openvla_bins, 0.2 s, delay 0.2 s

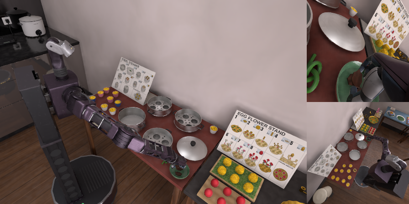R 152 391 1164, -4 79 61, 94 -17 28, 24, tips 13 12 91, 14 61 92, 5 37 58, -8 34 52, -18 34 47. Base. Camera 1044, 4 -79 -61

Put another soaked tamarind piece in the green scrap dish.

127 130 129 128 128 128 66 128 128 128 128 128 128 128 128 128 128 128 128 128 128 128 128 128 128
